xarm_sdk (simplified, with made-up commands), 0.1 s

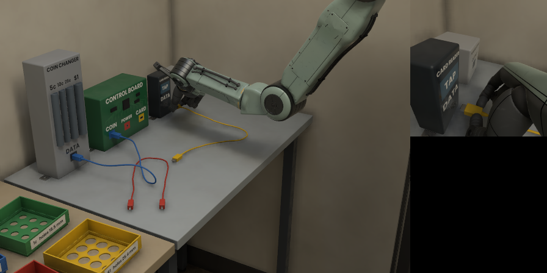R 679 -353 37, 44 -16 -88, -28 -96 3, 5, tips 24 37 129, 25 69 131, 8 54 75, -14 52 67. Camera 46 1352 782, 27 -86 -42, -95 -30 0
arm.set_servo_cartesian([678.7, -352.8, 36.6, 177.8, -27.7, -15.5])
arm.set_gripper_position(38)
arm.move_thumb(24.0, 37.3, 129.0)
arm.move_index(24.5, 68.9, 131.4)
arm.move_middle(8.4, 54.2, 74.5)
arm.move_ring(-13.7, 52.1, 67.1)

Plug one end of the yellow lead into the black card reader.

arm.set_servo_cartesian([686.4, -353.9, 37.6, 178.1, -28.1, -15.1])
arm.set_gripper_position(0)
arm.move_thumb(25.3, 48.0, 124.8)
arm.move_index(26.6, 58.0, 124.8)
arm.move_middle(8.3, 54.2, 74.4)
arm.move_ring(-13.7, 52.1, 67.2)
